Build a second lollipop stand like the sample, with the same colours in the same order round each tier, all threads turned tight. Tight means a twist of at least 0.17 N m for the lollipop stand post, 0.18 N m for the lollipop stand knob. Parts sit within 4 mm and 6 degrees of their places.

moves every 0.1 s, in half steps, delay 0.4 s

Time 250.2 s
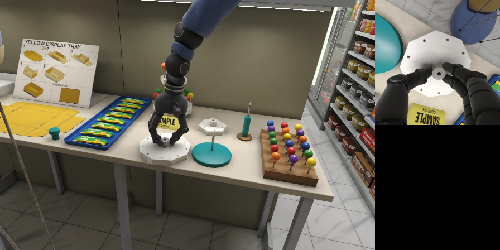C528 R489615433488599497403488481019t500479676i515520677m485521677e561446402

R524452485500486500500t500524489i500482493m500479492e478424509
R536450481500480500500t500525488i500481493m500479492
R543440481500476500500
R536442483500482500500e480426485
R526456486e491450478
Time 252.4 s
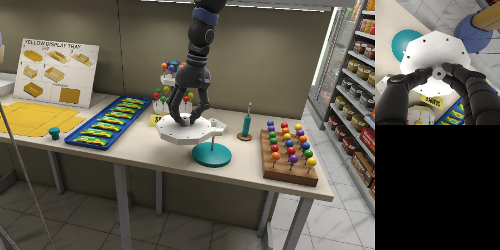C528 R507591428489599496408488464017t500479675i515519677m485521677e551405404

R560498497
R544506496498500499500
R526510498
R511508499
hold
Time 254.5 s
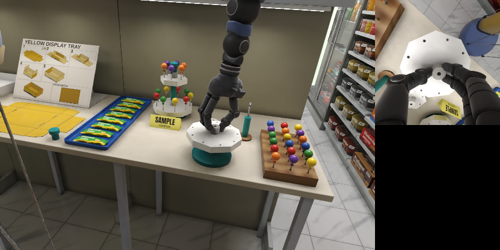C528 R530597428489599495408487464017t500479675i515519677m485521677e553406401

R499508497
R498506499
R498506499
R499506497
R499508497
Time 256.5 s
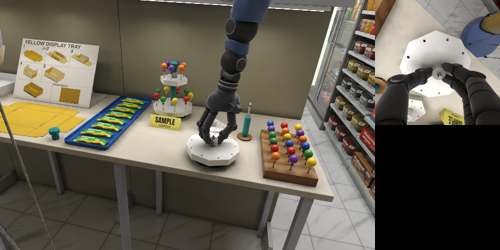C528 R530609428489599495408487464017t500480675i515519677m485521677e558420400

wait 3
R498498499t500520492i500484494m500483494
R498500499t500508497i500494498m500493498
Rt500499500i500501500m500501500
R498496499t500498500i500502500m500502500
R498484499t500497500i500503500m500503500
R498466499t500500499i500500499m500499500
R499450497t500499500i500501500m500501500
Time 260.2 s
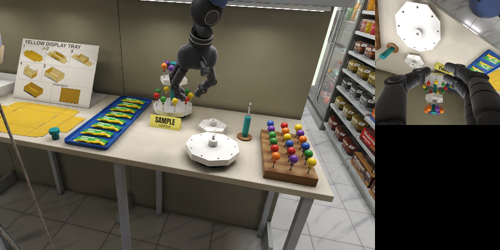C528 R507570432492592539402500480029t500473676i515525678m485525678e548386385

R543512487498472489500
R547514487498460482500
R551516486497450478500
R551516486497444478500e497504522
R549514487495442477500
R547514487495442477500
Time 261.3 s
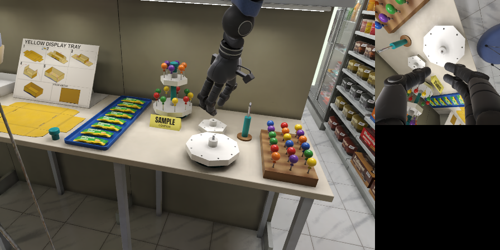C528 R530578426494596529438519424029t500473676i515525678m485525678e547386391

R539512490495440484500
R540510488494440485500
R541510486494440485500
R540512488494440487500
R540514488492440487500e496524537
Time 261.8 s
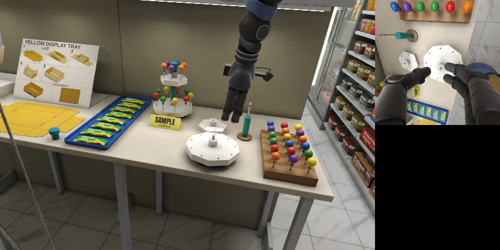C528 R541582424495598522485521403029t500473676i515525678m485525678e545387397

R540514488493440489500e495524539
R542514489493438489500
R544514490492438491500
R547514487492440491500
R550514483492440493500
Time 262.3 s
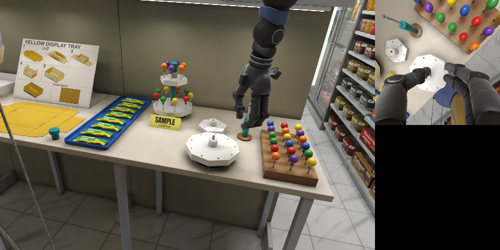C528 R553586421497599512546512412029t500473676i515525678m485525678e543391407

R552514484493442496500
R549516485493446496500e502540530
R543520487495460496500
R536524489497474497500
R522528491499486497500
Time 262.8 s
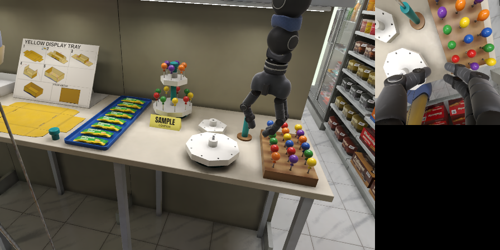C528 R565590418499600505584504446029t500473676i515525678m485525678e542395413

R510526495
R501516496500500500500
R499506497
R499500497
hold
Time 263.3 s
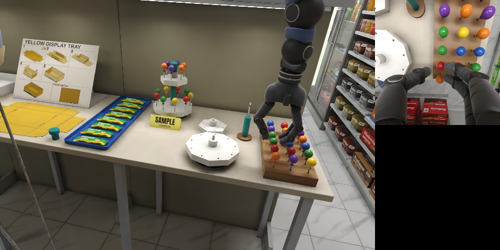C528 R576597415500600500597500476029t500473676i515525678m485525678e543404418

R499498497
hold
hold
hold
R501504498
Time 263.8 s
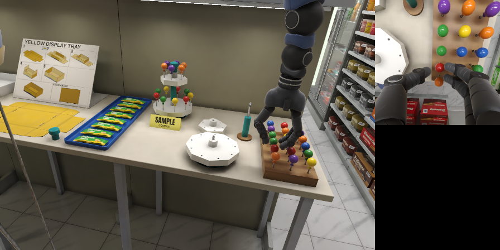C528 R576600415500600500597500476029t500473676i515525678m485525678e545407417

R505510498
R503516497
R499520497
R497520497
R499516497t500504500i500496500m500496500
R499508497
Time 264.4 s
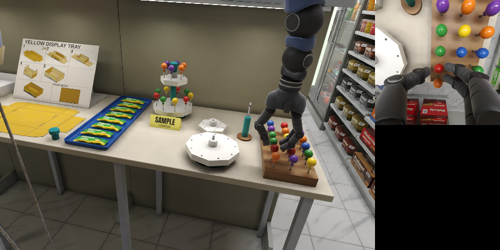C528 R577602415500600500597500476029t500473676i515525678m485525678e546408417

R498502499t500504500i500496500m500495500
Rt500504500i500496500m500495500
R499498497t500504500i500496500m500495500
Rt500501500i500499500m500499500
Rt500505498i500496499m500497499
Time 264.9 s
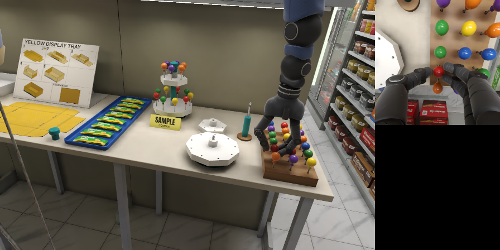C528 R577607415500600500597500476023t500477676i515522678m485522678e548412415

R499494497t500509496i500493497m500495497
R499480497t500510496i500492497m500493497
R498464499t500511496i500491497m500492497
R496450499i500491497
R495444496e478466514
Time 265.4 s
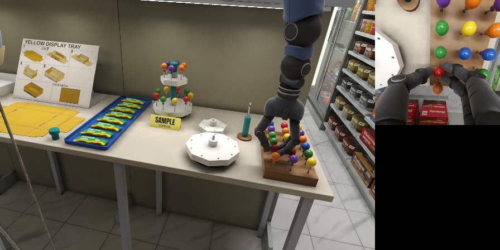C528 R577607415500600500597500476017t500479676i515520678m485518678e548413415

R488446498
R478454497
R455472495
R436488495
R417490495
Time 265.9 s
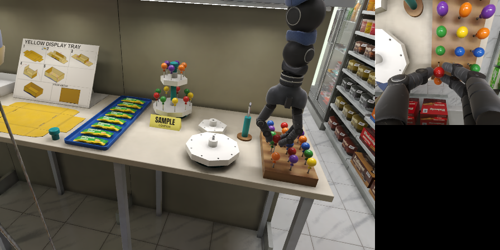C528 R576595415500600500597500476015t500481676i515519678m485517677e542402418

R407486493
R405482493e481486517
R413484493
R434494494i500490497
R453506494
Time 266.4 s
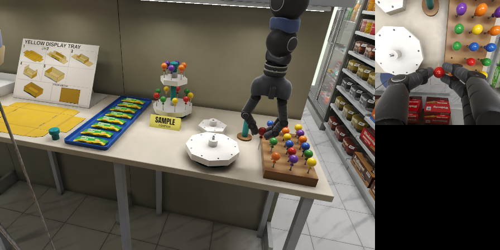C528 R559591414500600500597500476015t500481676i515519678m485517677e538395420

R476516496
R490520499
R496514499
R496506499
hold
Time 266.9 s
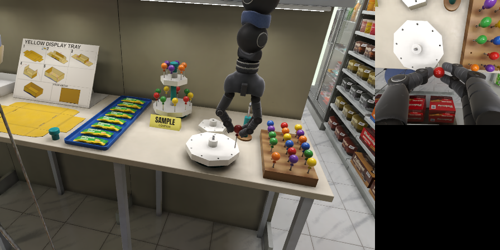C528 R543590413500600500597500476015t500481676i515519678m485517677e535394423

R497498497
hold
hold
R499498497
hold
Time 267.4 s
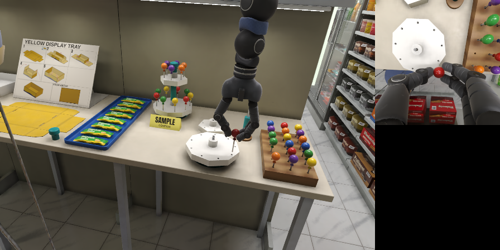C528 R543594414500600500597500476015t500481676i515519678m485517677e537397423

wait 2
R498500499
R499502504
R501504504
R501504504
R499506502
R497506501
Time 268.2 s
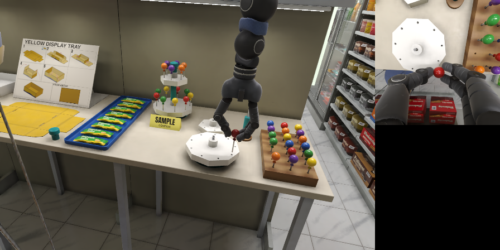C528 R543594414500600500597500476015t500481676i515519678m485517677e537398422

R498508499e506518506
R498508499e506520506
R498508499e508518501
R499508497e510518497
R499508497e509518499
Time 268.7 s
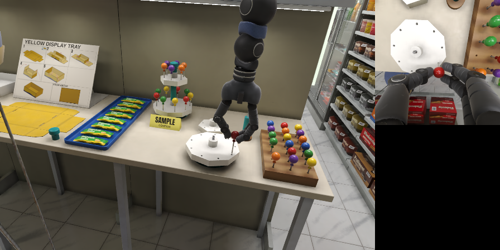C528 R543596415500600500597500476015t500481676i515519678m485517677e539400422

R499508497e512518496
R499508497
R497508497
R497504497
R498500499
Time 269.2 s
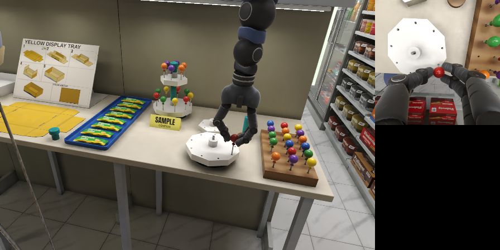C528 R543599415500600500597500476015t500481676i515519678m485517677e539403423

R498498499
hold
hold
R499496497t500505498i500495498m500497499
Rt500501500i500499500m500499500
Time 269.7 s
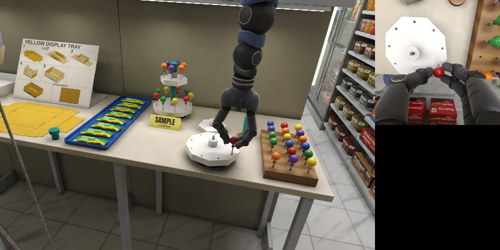C528 R543601415500600500597500476015t500481676i515519678m485517677e541405423

Rt500499500i500501500m500502500
Rt500497500i500503500m500503500
Rt500497500i500504500m500504500
hold
Rt500498500m500503500
Rt500498500
Rm500502500
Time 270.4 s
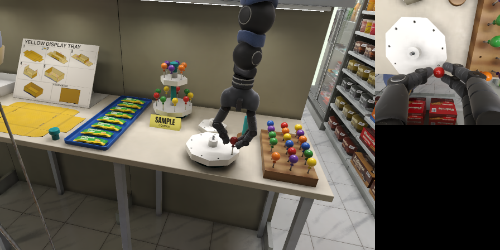C528 R543601415500600500597500476019t500478676i515521678m485519677e541405423

hold
R499488497m500501501
R499472497t500499501
R499456497
R499444496t500499500
R515446494500502500500
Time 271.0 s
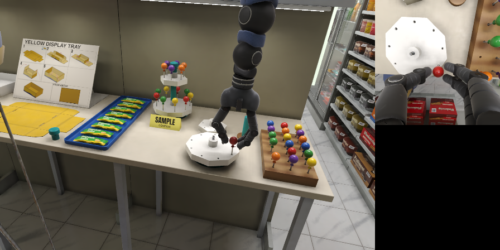C528 R543601415500600500597500476027t500475676i515524678m485524677e541405423

R534460486500508500500
R560478480500518500500e506496487
R583496474500528500500
R597506470500536500500
R600508469500540500500
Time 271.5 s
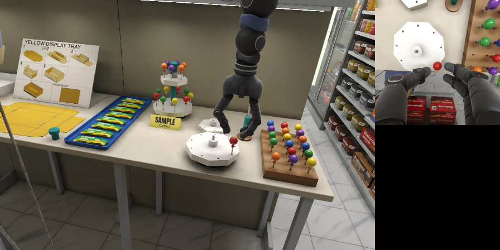C528 R544591415500600500597500476028t500474677i515524678m485524678e536394423

R600506467500544500500
R600508467500546500500e540538463
R598510466501542498500
R600508469499540497500
R588510471499532497500
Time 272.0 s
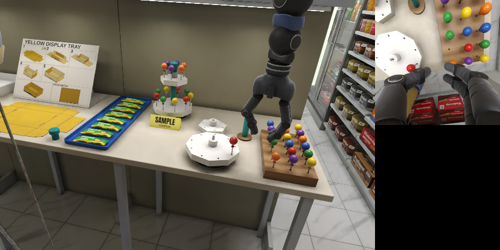C528 R566590409500600500587500451028t500473676i515524678m485524678e541395415

R574514475501522498500
R551520482501512498500
R525524489
R508520496
R499512497
